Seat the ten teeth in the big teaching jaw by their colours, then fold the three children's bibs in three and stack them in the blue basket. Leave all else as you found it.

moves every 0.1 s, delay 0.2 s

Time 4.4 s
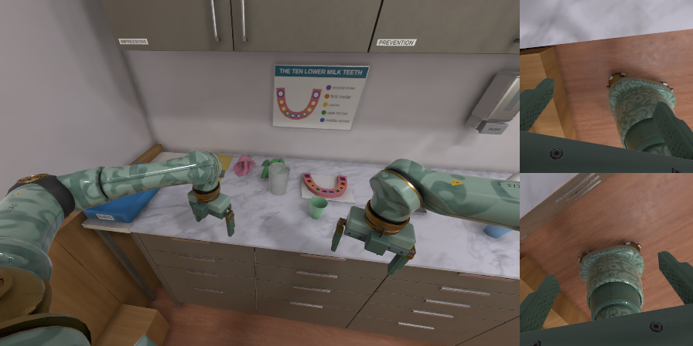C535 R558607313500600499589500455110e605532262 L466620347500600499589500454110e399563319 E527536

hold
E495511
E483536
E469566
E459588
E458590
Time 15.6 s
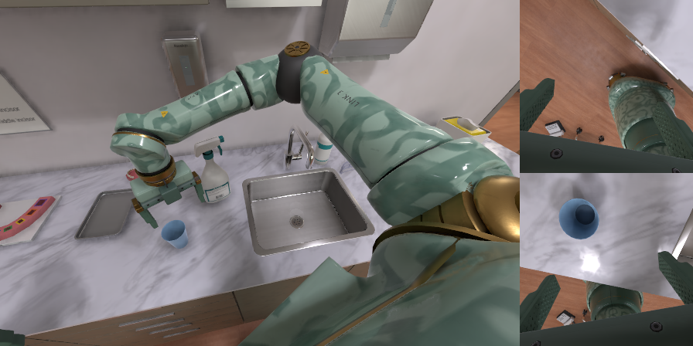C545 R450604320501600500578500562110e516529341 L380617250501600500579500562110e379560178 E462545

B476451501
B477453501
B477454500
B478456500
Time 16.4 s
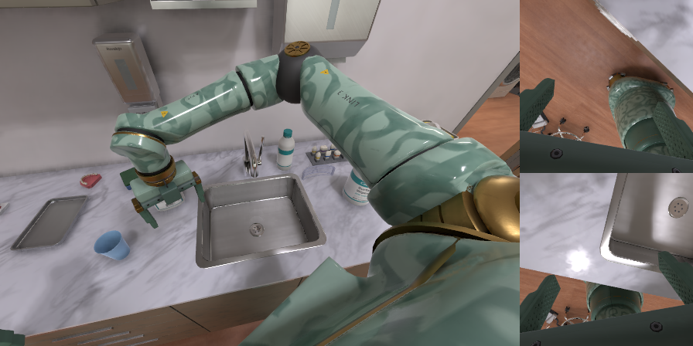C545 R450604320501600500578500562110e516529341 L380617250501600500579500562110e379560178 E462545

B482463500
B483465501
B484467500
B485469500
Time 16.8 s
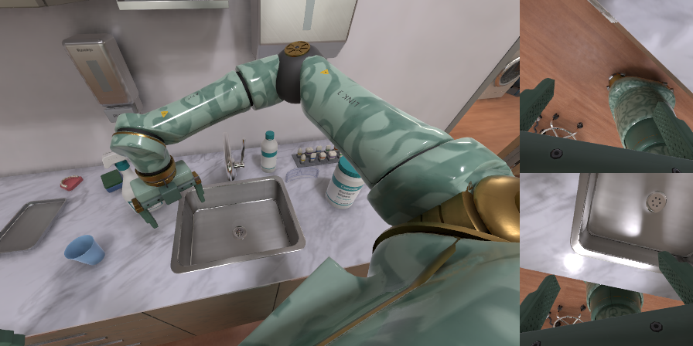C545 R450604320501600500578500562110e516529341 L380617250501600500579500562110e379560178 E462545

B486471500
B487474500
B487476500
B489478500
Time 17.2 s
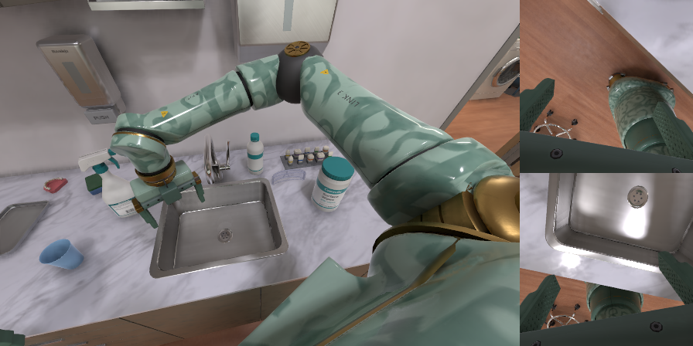C545 R450604320501600500578500562110e516529341 L380617250501600500579500562110e379560178 E462545

B490479500
B491482500
B492484501
B494487501
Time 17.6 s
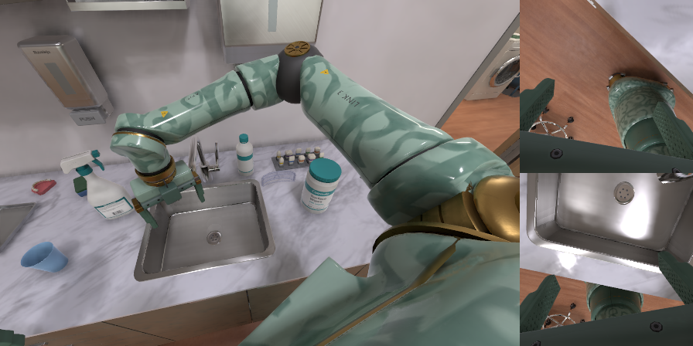C545 R450604320501600499578500562110e516529341 L380617250501600500579500562110e379560178 E462545

B495489500
B496491500
B497494500
B498496500
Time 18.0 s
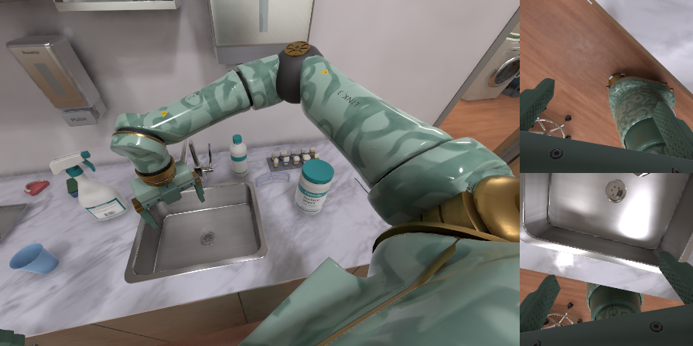C545 R450604320501600500578500562110e516529341 L380617250501600500579500562110e379560178 E462545

hold
hold
hold
B498497504
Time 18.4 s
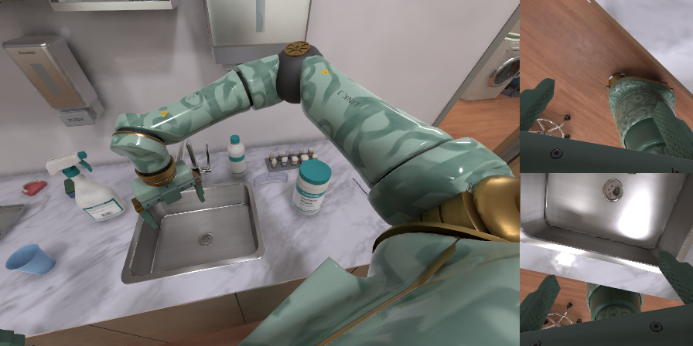C545 R450604320501600500578500562110e516529341 L380617250501600500579500562110e379560178 E462545

B494490517
B488481534
B482471549
B478464560
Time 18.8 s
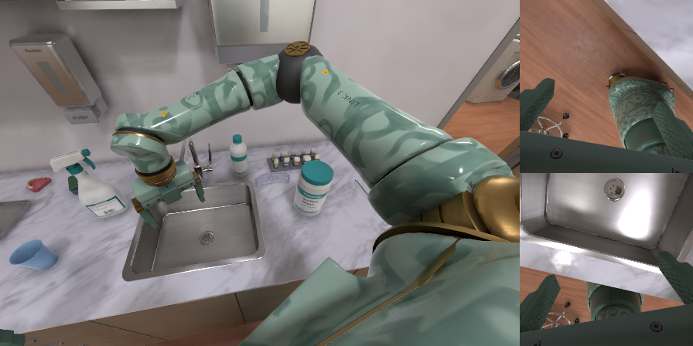C545 R450604320501600499578500562110e518529340 L381617250501600500579499562110e378560179 E462545

B476461565
B477461565
B479465559
B483472549
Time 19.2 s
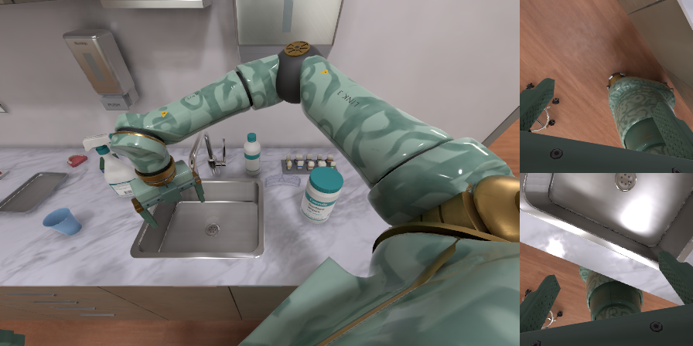C545 R450604320501600500578500562110e517529341 L380617250501600500579500562110e375560181 E462545

B488481533
B494492515
hold
hold
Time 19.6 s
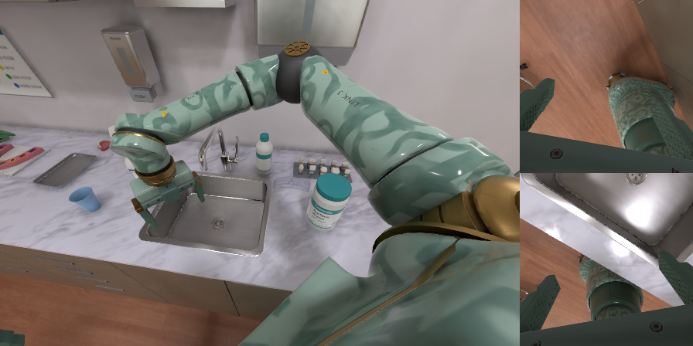C545 R450603320500600500578500562110e516529341 L380617250500600500579500562110e378560178 E462545

hold
hold
hold
L500501500
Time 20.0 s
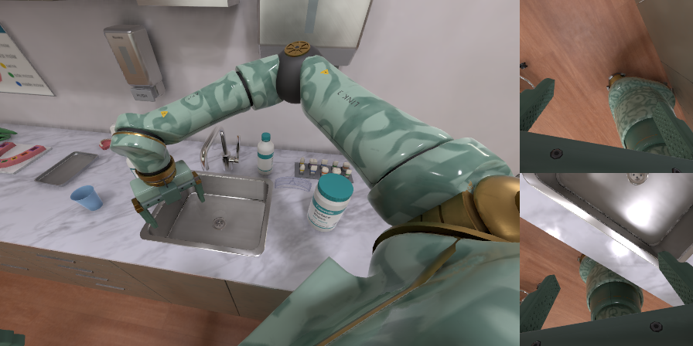C545 R450604320501600500578500562110e516529341 L380617250501600500579500562110e379560178 E462545

R500499500e500501501 L500504500e499503500
Re501502501 L500507500e499506500
Re501504502 L500509499e499508500
R500498499e501504502 L500511499e498509500
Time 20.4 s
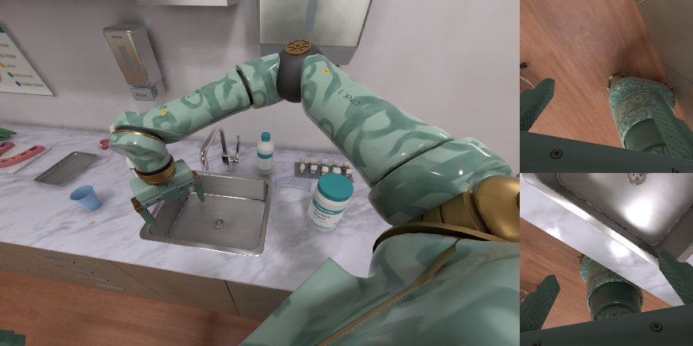C545 R450602320501600500578500562110e517528341 L381617250501600500579500562110e379560178 E462545

Re500506503 L501513500e497512501
Re501507503 L501515500e497515501
Re501507503 L500517500e498516500
Re501508503 L500519500e498517500
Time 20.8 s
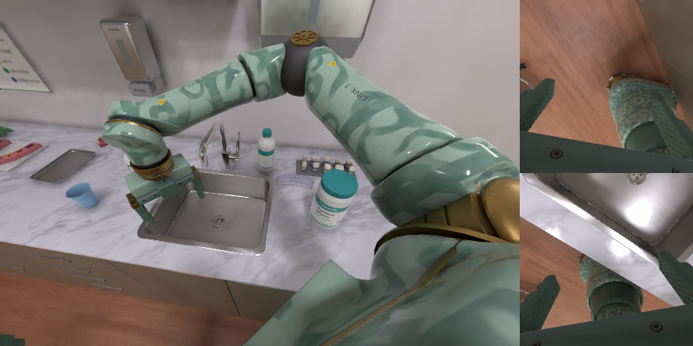C545 R451597318501600500578500562110e518525340 L382617249501600500579500562110e379558176 E462545

Re501508503 L500520499e497518501
Re501509504 L500521499e497520501
Re501509504 L500521500e497520501
Re500509503 L500521500e497520501
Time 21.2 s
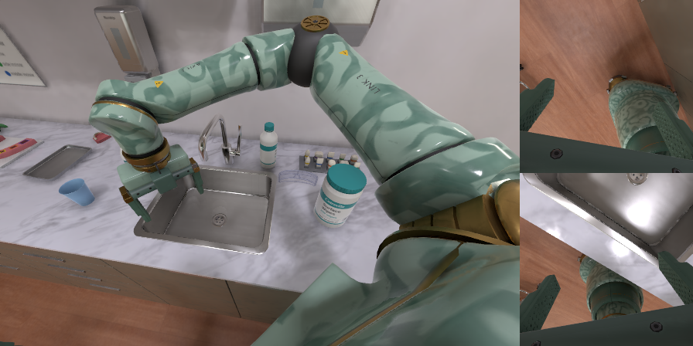C545 R453587316500600500578500562110e521520339 L384618246501600500579500562110e380558174 E462545

Re500510503 L501521499e497520501
Re500510503 L501521500e497520501
Re500510503 L500520500e497519501
Re500510503 L500519500e496518501
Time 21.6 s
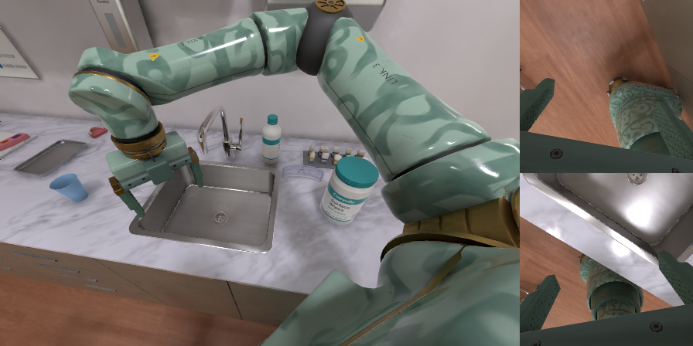C545 R456578313500600500578500562110e523515338 L386618243501600500579500562110e381558171 E462545

Re500511503 L500517499e496518501
Re500509503 L501515499e497516500
R500500500e500507502 L501512500e498513501
Re499506502 L500510500e498510501
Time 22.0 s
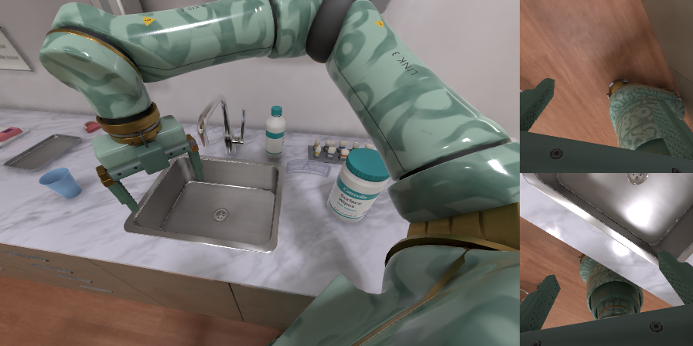C545 R459569309501600500578500562110e526510335 L389616239501600500579500562110e383556167 E462545

R501501499 L500508499e499508501
L500506500e499506500
Le500504500
hold
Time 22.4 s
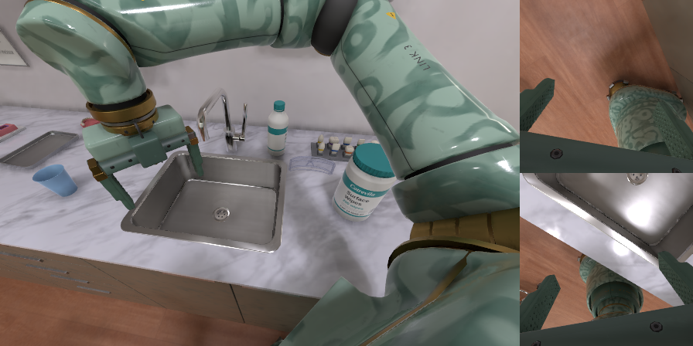C545 R460565308501600500578500562110e527508335 L390616238501600500579500562110e383556166 E462545

hold
hold
hold
L501500499
R505500502500502500500
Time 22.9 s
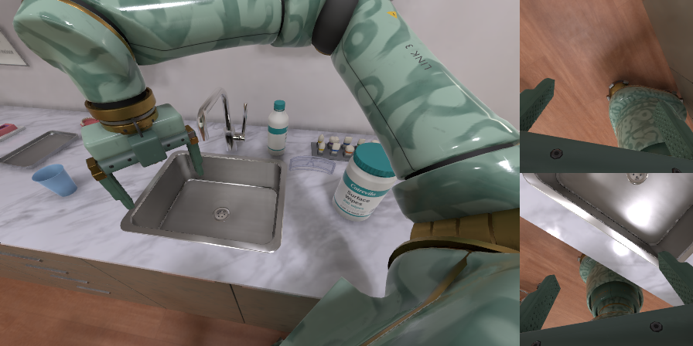C545 R460565308501600500578500562110e527508335 L390616238501600500579500562110e383556166 E462545

R512499505500506500500
R522499509500510500500
R530499512500514500500
R535499514500516500500
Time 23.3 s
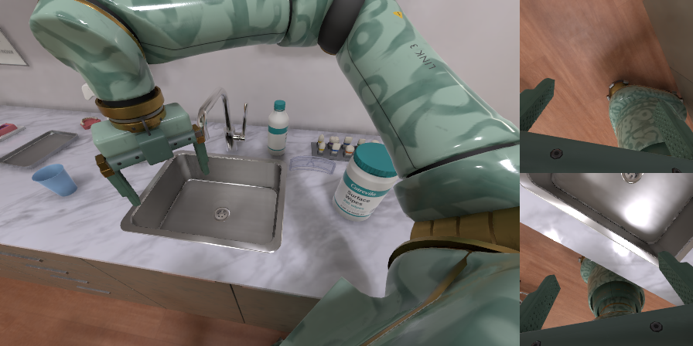C545 R465565310501600500583500556110e532508336 L390616237501600500579499562110e383556166 E462545

R535498515500517500500
R536498516500517500500
R536499515500517500500
R536499515500517499500
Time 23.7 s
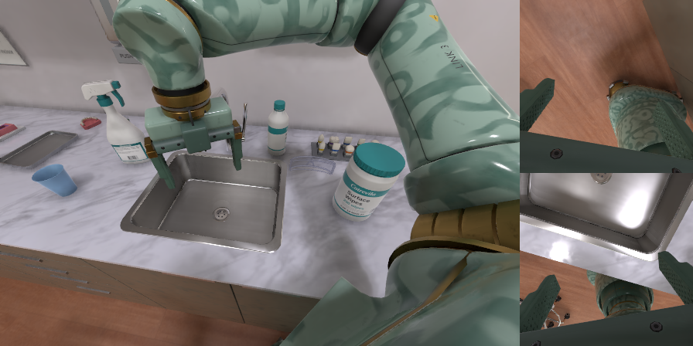C545 R477565315500600500593500537110e544509339 L390616237501600500579499562110e383556166 E462545

R535498515500517499500
R535498515500516499500
R536498515500516500500
R536498515500517500500
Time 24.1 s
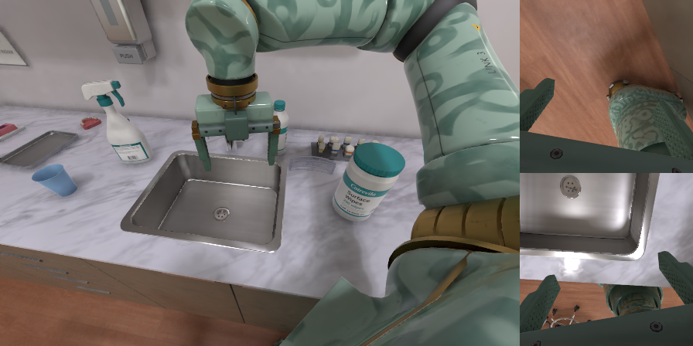C545 R494564323500600499600500509110e565513339 L390616237501600500579499562110e383556166 E462545

R535498515500517499500
R535499515500517499500
R535499515500517499500 L500500500
R536498515501516500500
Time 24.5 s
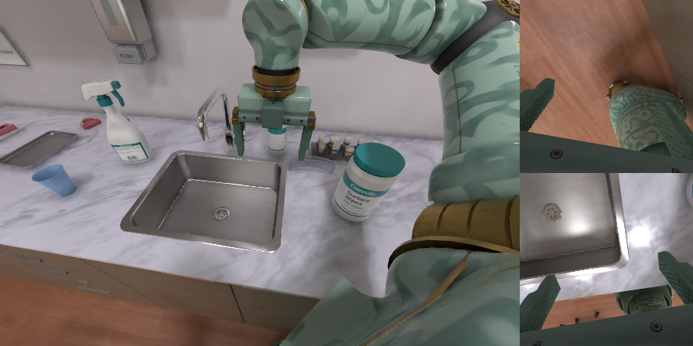C545 R509564329500600499599500484110e582518335 L390616237501600500579499562110e383556166 E462545

R535498516501516500500
R534499516500517499500
R533499517500517499500
R531499518500517499500
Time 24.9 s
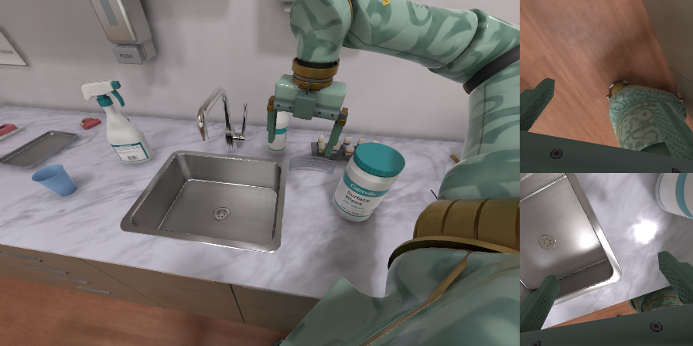C545 R522563335499600500593501463110e592523331 L390616238501600500579500562110e383556166 E462545

R530500519500517499500
R528501520500517499500
R527501521501517499500
R526501522501517499500
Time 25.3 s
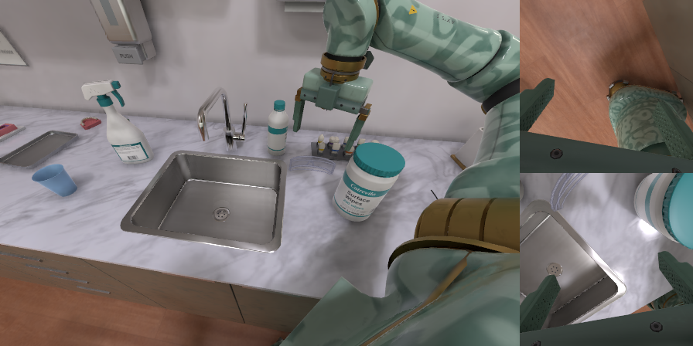C545 R537563344499600499579500439110e603532324 L390616238501600500579500562110e383556166 E462545

R524502522500516500500
R522503523500516500500
R521503524500517499500
R520503525501517499500
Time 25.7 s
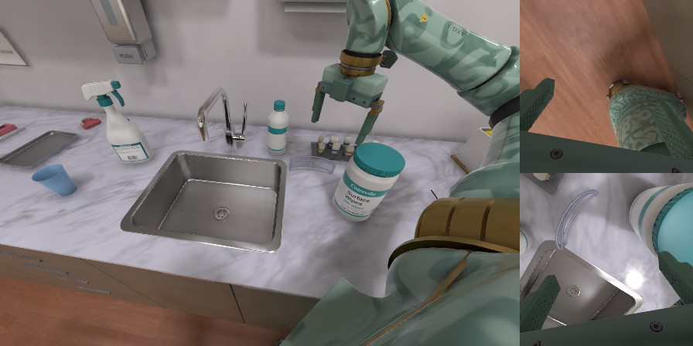C545 R547564353499600499561500421110e607536321 L390616238501600500579500562110e383556166 E462545

R519504526501517499500
R518504525500517499500
R518504525500517500500
R518504525501516500500
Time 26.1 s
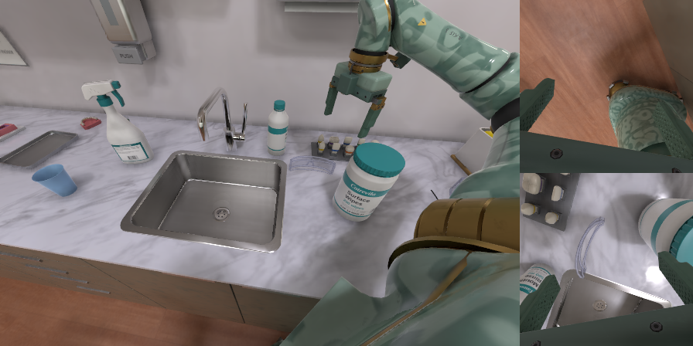C545 R555566364500600499539499408110e607537321 L390616238501600500579500562110e383556166 E462545

R518504526501516500500
R518505526501517499500
R518507526501517499500
R517511527501516500500
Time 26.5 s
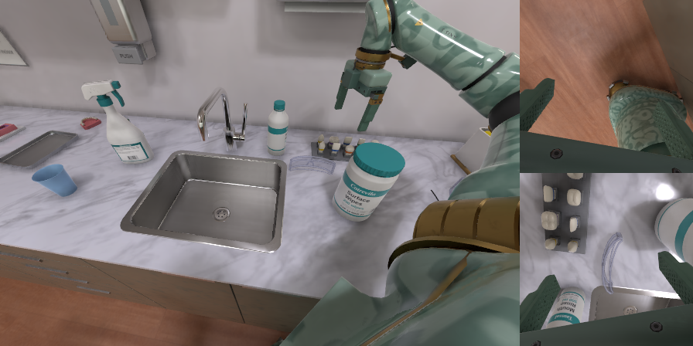C545 R563568375500600499515499401110e606536322 L390616238501600500579500562110e383556166 E462545

R517518529500515500500
R516527529500513500500
R513534527501509500500
R509534522501506500500
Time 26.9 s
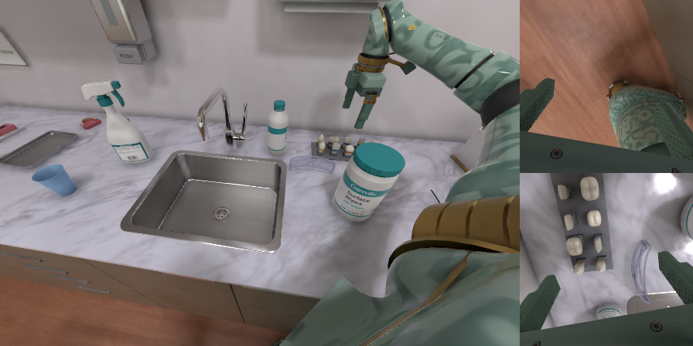C545 R570576387500600499493499400110e603535325 L390616238501600500579500562110e383556166 E462545

R506528517501504500500
R504518511501503500500
R501508504501501500500
hold
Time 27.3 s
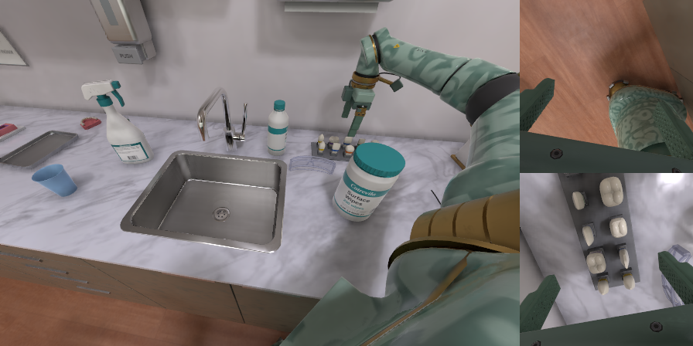C545 R573588395500600499486499401110e600536328 L390616237501600500579500562110e383556166 E462545

hold
R500499500
R501503500
R503509498
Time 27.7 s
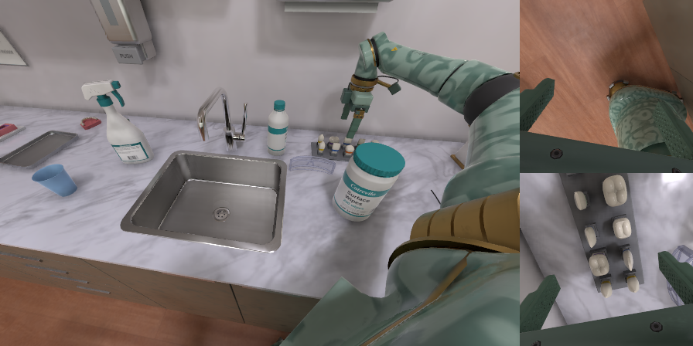C545 R573589395500600500486500401110e600536328 L390616238501600500579500562110e383556166 E462545

R506516496
R509522496
R508523496
R507520496
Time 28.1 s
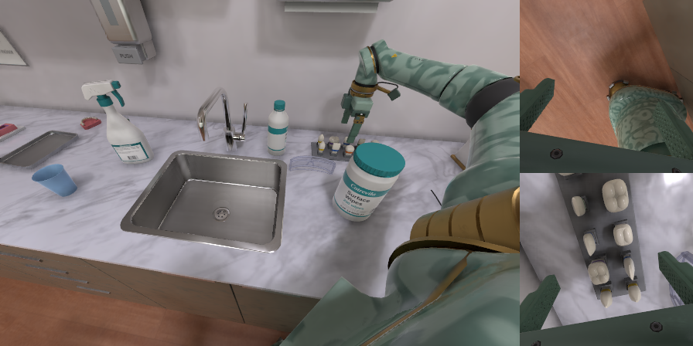C545 R575594394500600500486500401110e601537327 L390616238501600500579500562110e383556166 E462545

R505512497
R502504499
hold
R500500500
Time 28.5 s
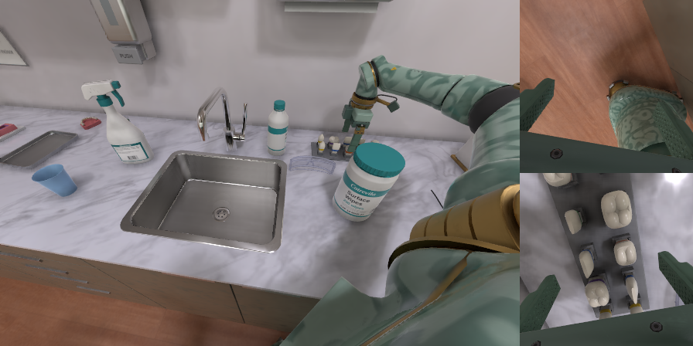C545 R577601393500600500486500401110e602539325 L390616238501600500579500562110e383556166 E462545

hold
R501501499
R503504499
R504508499
R506512498
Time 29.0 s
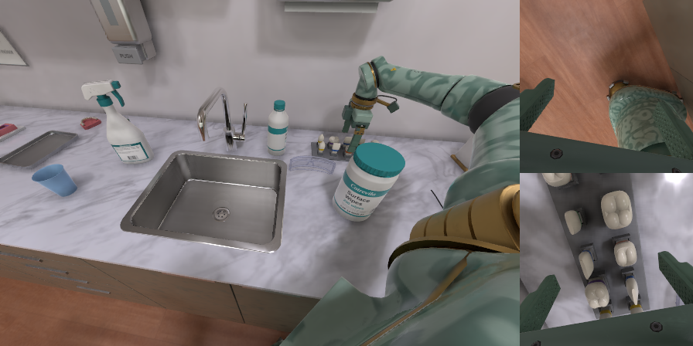C545 R578602393500600500486500401110e603539325 L390616238501600500579500562110e383556166 E462545

R506514498
R505515498500499500500
R503515499
R501515499
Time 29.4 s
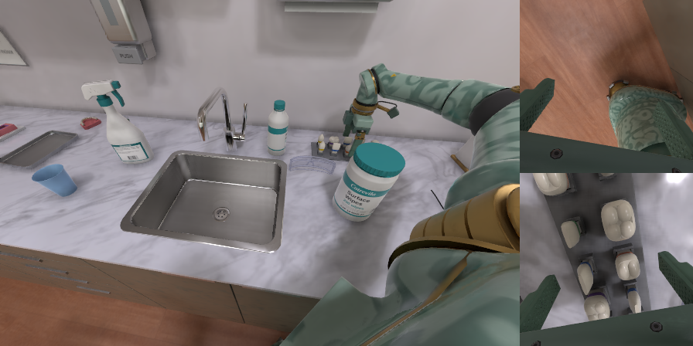C545 R579606393500600500486500401110e603540325 L390616238501600500579500562110e383556166 E462545

R501513500
R501511500
R500507500
hold
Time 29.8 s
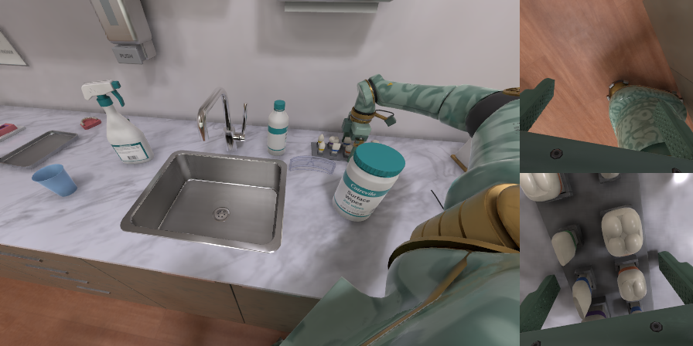C545 R580613392500600500487500401110e602541326 L390616238501600500579500562110e383556166 E462545

hold
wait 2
R500503500
R500505500
hold
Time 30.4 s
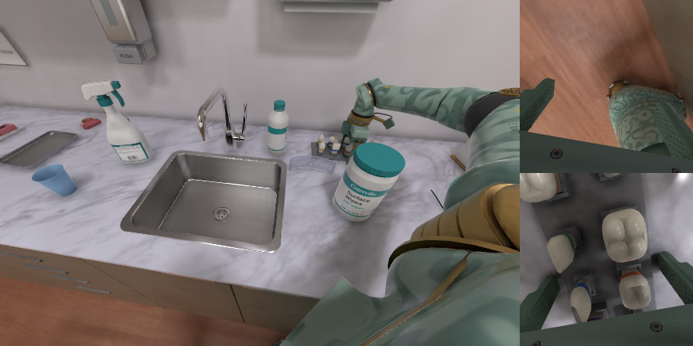C545 R580615392500600500486500401110e602541326 L390616238501600500579500562110e383556166 E462545

hold
R500503499
R500501499500500500493
hold
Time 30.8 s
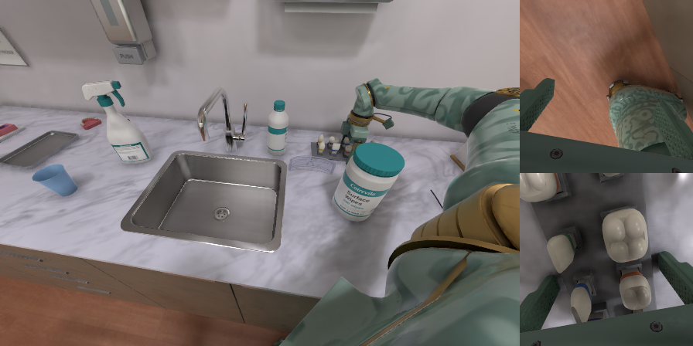C545 R580615393500600500486500401110e602541326 L390617238501600500579500562110e383556166 E462545

R500501499501500500493
hold
R501501499500500500493
hold
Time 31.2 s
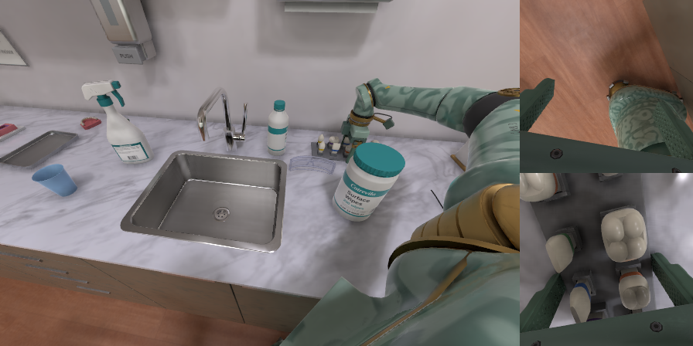C545 R580615392500600500486500401096e602541326 L390616238501600500579500562110e383556166 E462545

hold
hold
R500501500500500500493
R500501500500500500504
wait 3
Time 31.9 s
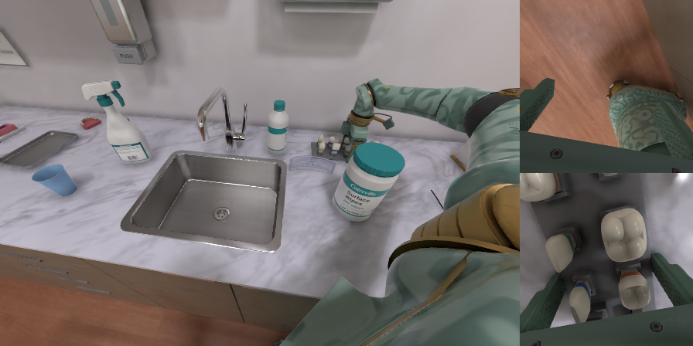C545 R580615392500600500487500401095e602541326 L390616238501600500579500562110e383556166 E462545

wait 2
R501499499
R501498499
R500496500
R500493500
R500491500
R500491499
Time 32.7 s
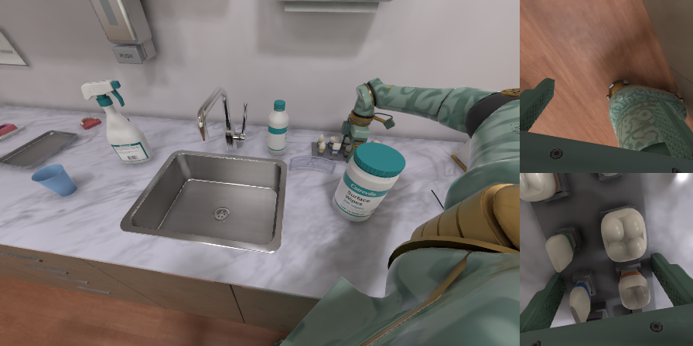C545 R580614392500600500486500401095e602541325 L390616237501600500579500562110e383556166 E462545

R500492499
R500492499
hold
R500496500
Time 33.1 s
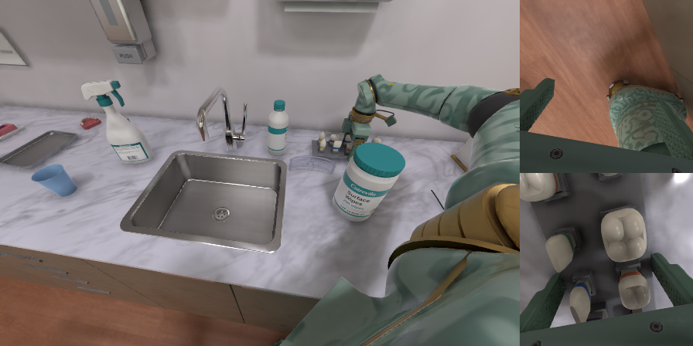C545 R580612392500600500487500401095e603541325 L390616237501600500579500562110e383556166 E462545

hold
hold
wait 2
R499497498
R499496498
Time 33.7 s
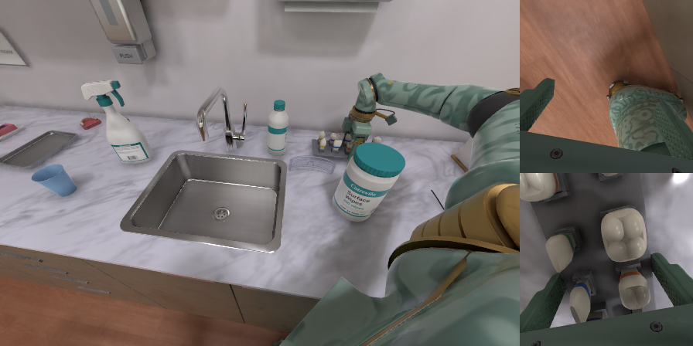C545 R580611392500600500487500401095e603541325 L390616237501600500579500562110e383556166 E462545

hold
hold
hold
R500491499
R500484498
